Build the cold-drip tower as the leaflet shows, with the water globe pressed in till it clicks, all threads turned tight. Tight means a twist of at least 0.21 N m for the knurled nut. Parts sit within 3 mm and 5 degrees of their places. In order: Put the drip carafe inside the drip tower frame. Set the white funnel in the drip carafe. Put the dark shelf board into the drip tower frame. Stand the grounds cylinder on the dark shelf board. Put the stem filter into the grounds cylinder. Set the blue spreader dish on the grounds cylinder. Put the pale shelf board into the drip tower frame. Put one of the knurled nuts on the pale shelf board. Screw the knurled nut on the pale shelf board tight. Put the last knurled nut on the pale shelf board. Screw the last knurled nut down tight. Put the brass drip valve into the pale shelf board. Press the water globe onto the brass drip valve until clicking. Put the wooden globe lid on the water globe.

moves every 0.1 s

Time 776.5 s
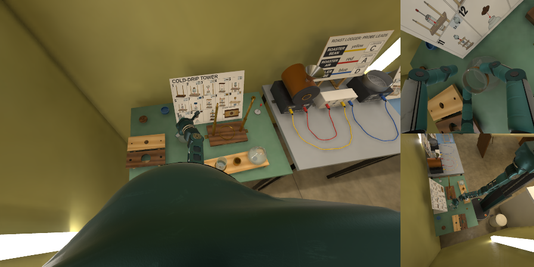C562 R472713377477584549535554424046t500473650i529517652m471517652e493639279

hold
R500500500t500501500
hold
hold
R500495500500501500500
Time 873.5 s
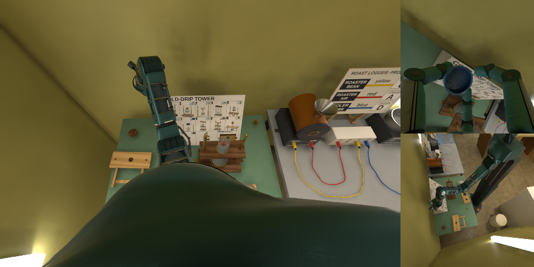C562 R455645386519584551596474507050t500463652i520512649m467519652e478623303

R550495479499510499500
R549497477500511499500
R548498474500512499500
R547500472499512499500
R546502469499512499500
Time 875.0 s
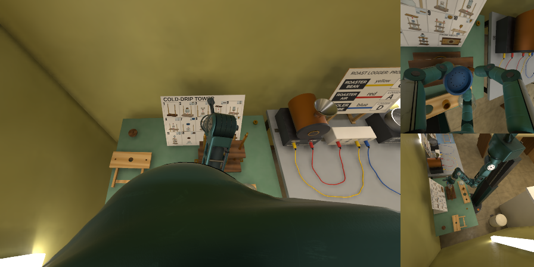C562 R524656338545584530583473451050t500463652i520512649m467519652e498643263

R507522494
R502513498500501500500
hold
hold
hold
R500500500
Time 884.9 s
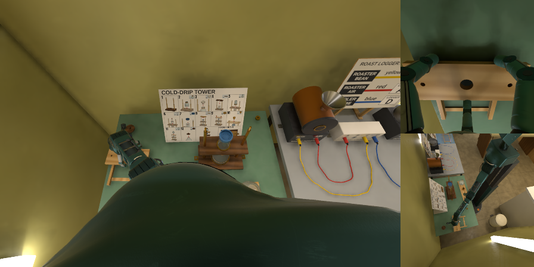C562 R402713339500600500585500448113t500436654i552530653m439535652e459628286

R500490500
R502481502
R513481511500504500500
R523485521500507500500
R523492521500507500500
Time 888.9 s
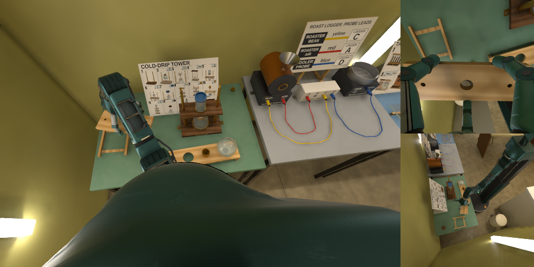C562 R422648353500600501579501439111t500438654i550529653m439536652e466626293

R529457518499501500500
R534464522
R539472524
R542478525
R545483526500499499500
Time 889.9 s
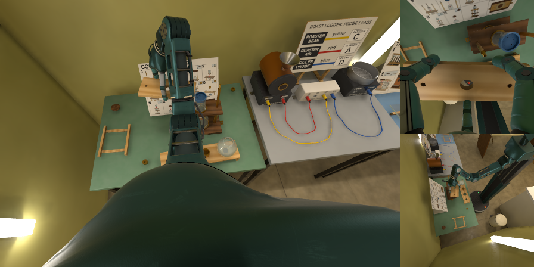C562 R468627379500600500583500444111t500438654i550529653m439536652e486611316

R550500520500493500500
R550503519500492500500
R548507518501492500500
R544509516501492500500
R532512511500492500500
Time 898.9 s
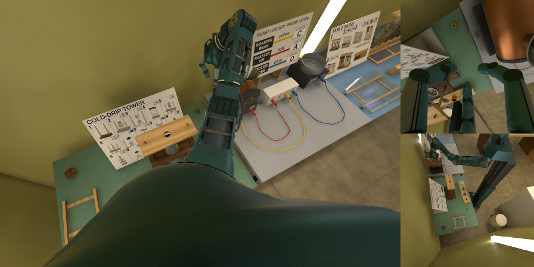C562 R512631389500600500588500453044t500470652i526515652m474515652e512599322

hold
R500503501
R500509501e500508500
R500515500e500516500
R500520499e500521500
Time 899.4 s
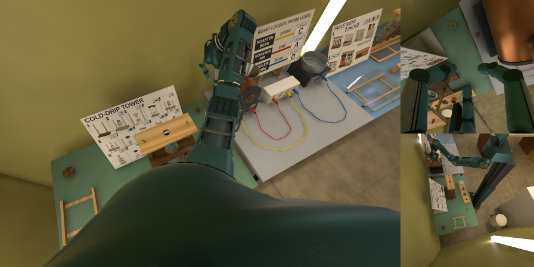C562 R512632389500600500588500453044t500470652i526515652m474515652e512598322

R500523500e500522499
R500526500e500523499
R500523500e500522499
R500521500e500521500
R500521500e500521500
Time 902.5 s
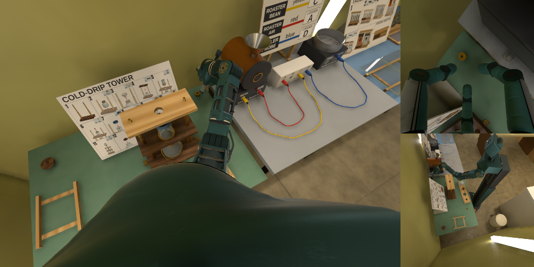C562 R502651400484593534560537429044t500470652i526515652m474515652e507622305

R479531526508510511500
R480532524507509510500
R487527516505507507500
R493519508503504505500
R497510504
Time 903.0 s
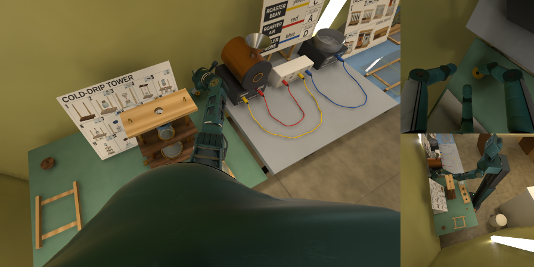C562 R493668411475584548539554425044t500470652i526515652m474515652e504622306

hold
hold
hold
R500506499
R500511500
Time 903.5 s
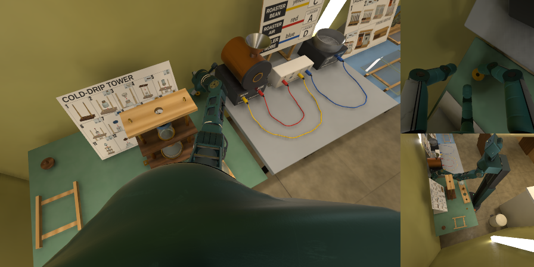C562 R493669412475584548539554426044t500470652i526515652m474515652e503621307

R500514500
R500516500
R499514500
R500509501
R500505500
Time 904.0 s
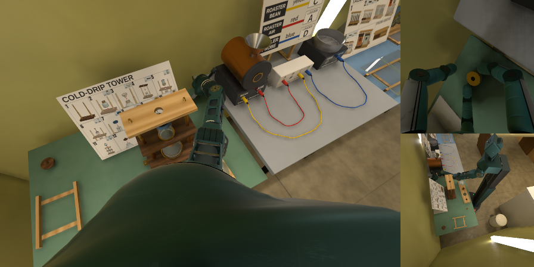C562 R493677412475584548539554426044t500470652i526515652m474515652e504619309

hold
hold
hold
R500501500t500505500i496497500m504498500
Rt500511500i491495500m509495500
R500501500t500511500i490494500m510494500
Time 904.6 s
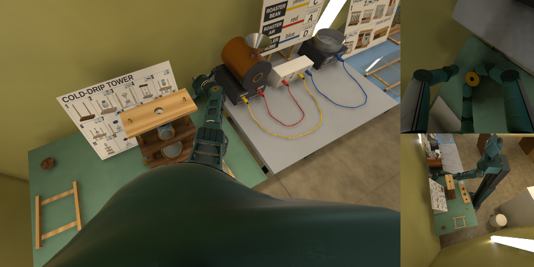C562 R493677412475584548539554426032t500477652i521512652m479512652e504619309

Rt500501499i498499499m502499499
R500501500t500503498i494497497m506497497
Rt500505497i490494495m510494495
Rt500508497i488493494m512493494
hold
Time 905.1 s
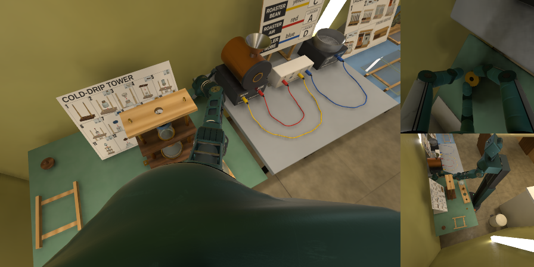C562 R493678412475584548539554426023t500485649i519511652m481511652e504619309

R500498500m511494495
R500491500500501500500i489494495
R500481500
R503469500500503500500
R507458501500504500500
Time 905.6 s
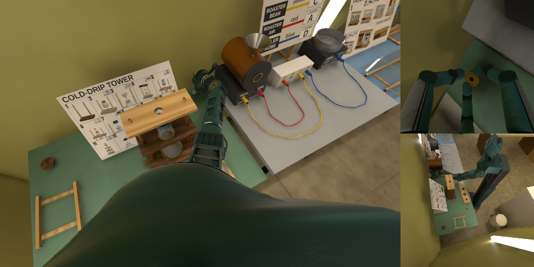C562 R494668412476584549536554424022t500486648i519511651m481511651e503622306

R510454501500505500500
R512452502500505500500
R512453500500505500500
R512452497500506500500
R512453491500506500500
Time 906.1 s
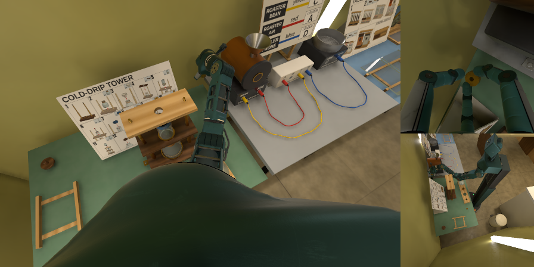C562 R500642411482584551529554421022t500486648i519511651m481511651e504622306

R510454486500505500500
R508458478500505500500
R506461472500504500500
R504465469499504500500
R503470469499504500500
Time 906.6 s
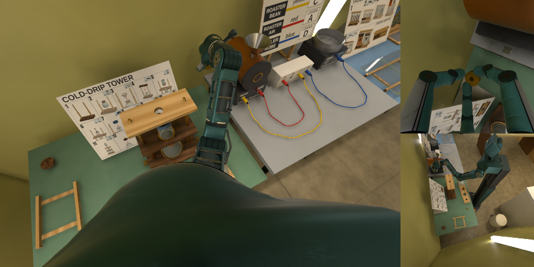C562 R504620398487584553521555419022t500486648i519511651m481511651e505623304

R502478476
R501486484499501500500
R501493492499501500500
R500498498
R499500500
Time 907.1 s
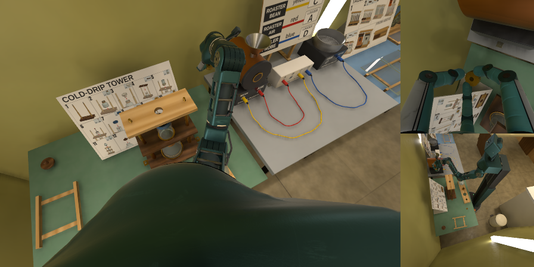C562 R505615392488584553519554418022t500486648i519511651m481511651e506624303

hold
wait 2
R500499500
R500495500e500495499
R500490500e500490499
R500485500e500485499
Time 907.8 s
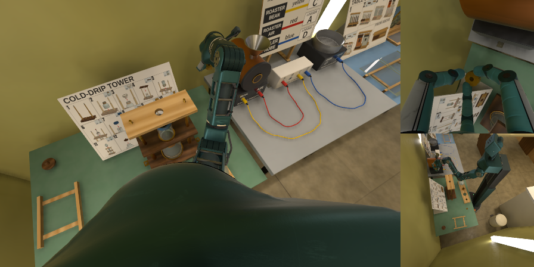C562 R505614392488584553520554418022t500486648i519511651m481511651e506624303

R500480499e500481500
R500475500e501477502
R500473500e501476503
R500476500e501478501
R500479500e500480500
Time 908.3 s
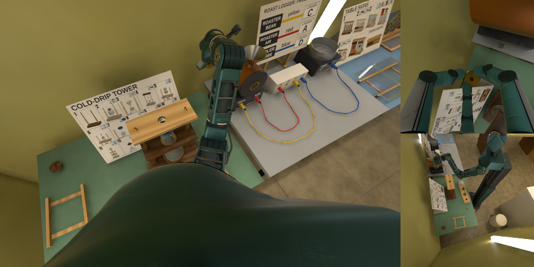C562 R505613392488584553520554418022t500486648i519511651m481511651e506623304

R500480500e500480500
R500480500e500480499
R500480500e500480499
R500480500e500480499
R500478500e500479500
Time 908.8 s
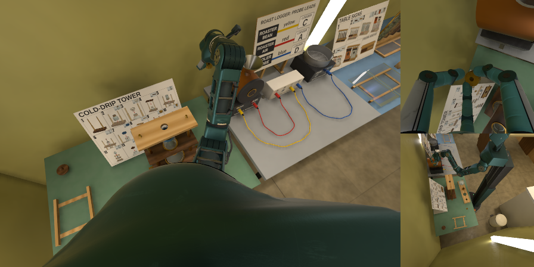C562 R505613392488584553520554418022t500486648i519511651m481511651e506623304

R500478500e500479500
R500479499e500480500
R500480499e500480500
R500480500e500480499
R500480500e500480499
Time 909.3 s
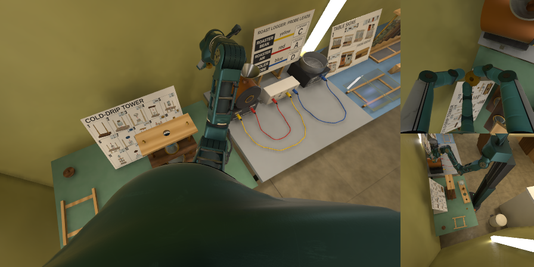C562 R505613392488584553520554418022t500486648i519511651m481511651e506623304

R499479500e500480500
R499479500e500480500
R500480500e500480499
R500483500e500481497
R500487500e500485496
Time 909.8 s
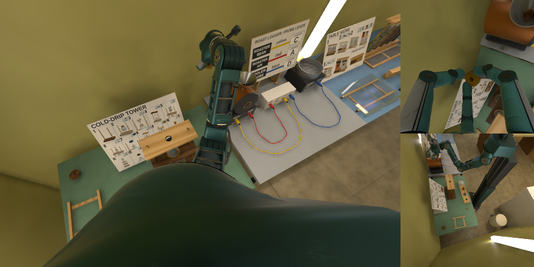C562 R505613392488584553520554418022t500486648i519511651m481511651e506622303

R500492500e500491498
hold
hold
hold
R500499500 B493500503
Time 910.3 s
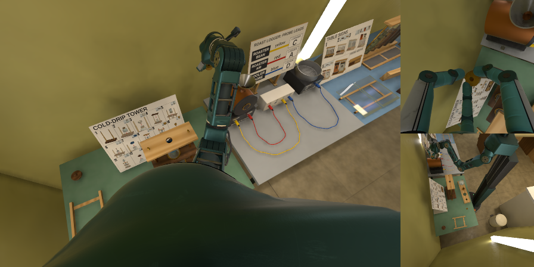C562 R505615392488584553520554418022t500486648i519511651m481511651e506624303

B481500508
B467500514
B455499520
B446499524
R500497495 B441498525
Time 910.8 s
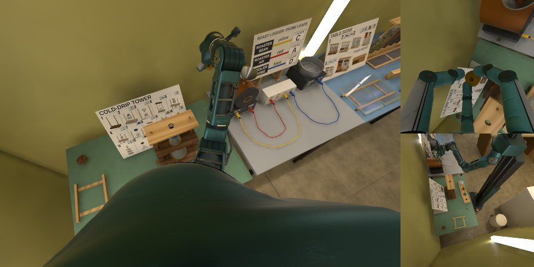C562 R505615392488584553520554418022t500486648i519511651m481511651e506624303

B440498525
B443498523
B450499519
B459499515
B472499510
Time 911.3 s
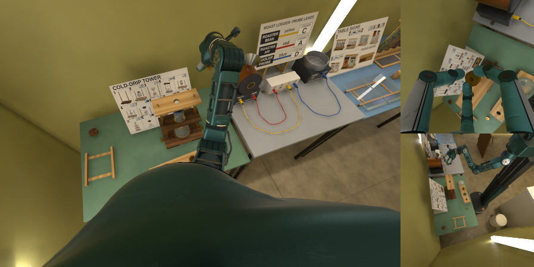C562 R505614392488584553520554418022t500486648i519511651m481511651e506624302

B486499505
hold
hold
hold
R501499499
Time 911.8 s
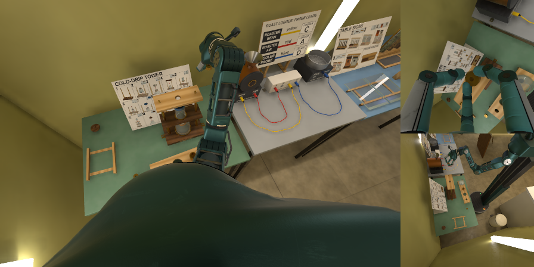C562 R505615392488584553520554418022t500486648i519511651m481511651e506624302

hold
hold
hold
hold
hold
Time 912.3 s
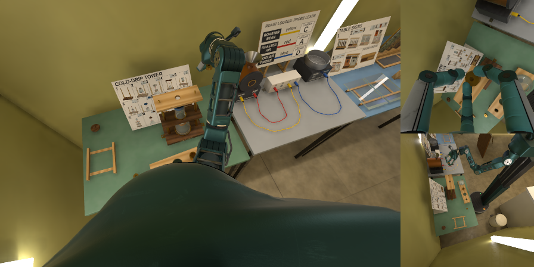C562 R505615392488584553520554418022t500486648i519511651m481511651e506624303

R495509500500499500500 B500500500
R489519499500497500500
R482532500500496500500
R477541501500496500500
R475546501500495500500
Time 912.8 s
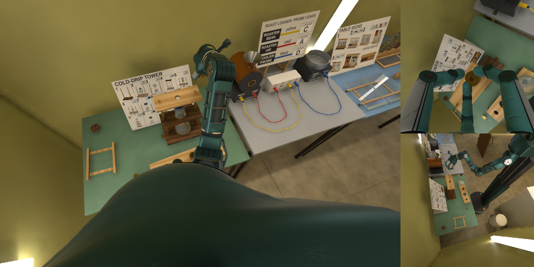C562 R498628392485584552524554419022t500486648i519511651m481511651e502629297

R477545501500496500500
R484536500501497500500
R492525499
R498512499
hold
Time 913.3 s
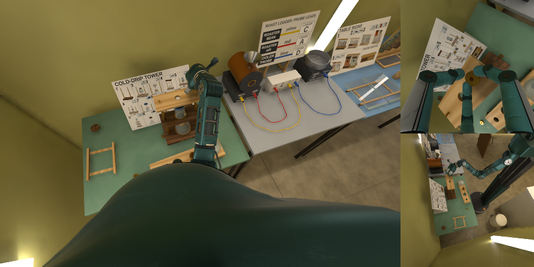C562 R490645392483584552528554421022t500486648i519511651m481511651e498634289

hold
R500500500
hold
R500501499499500501500
R500502499
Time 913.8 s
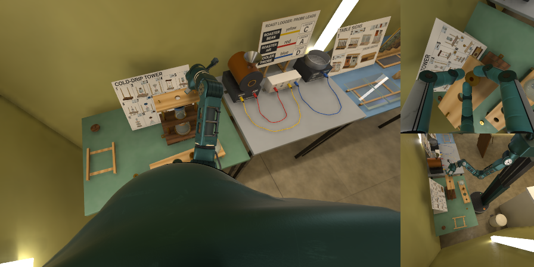C562 R490645392482584551527554421022t500486648i519511651m481511651e499634289

R500503499
R500504500
R500504500
R500504500
R500504500
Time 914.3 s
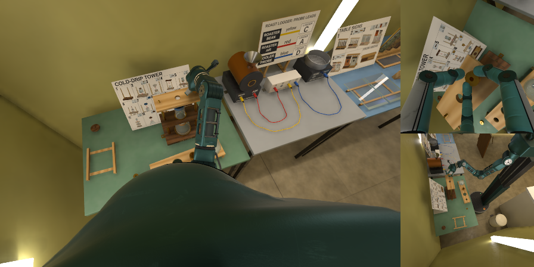C562 R490647392482584551527554420022t500486648i519511651m481511651e499635288

R500504500
R500504500
R500504499
hold
R500501500
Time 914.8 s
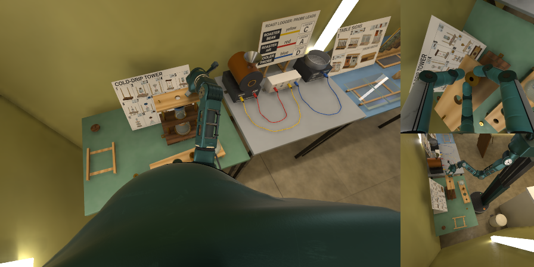C562 R490649392482584551527554420022t500486648i519511651m481511651e499635288

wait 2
Rt500499500m510494495
R500500500t500495502i495497498m505497498
R500499500t500488503i503502500m497502500
R500498500t500485504i507504501m493504501
R500492500i508504501m492504501
R500486500t500494501
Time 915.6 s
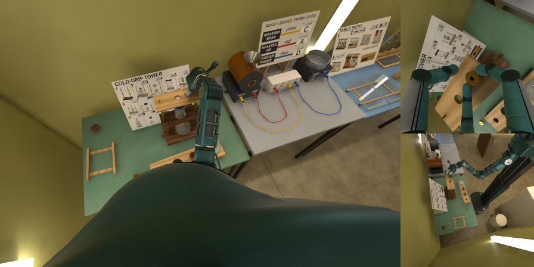C562 R490648392482584551527554420040t500472652i524514652m476514652e499635288

R500484500i503501500m498501500
R500486500
R500491500
hold
hold
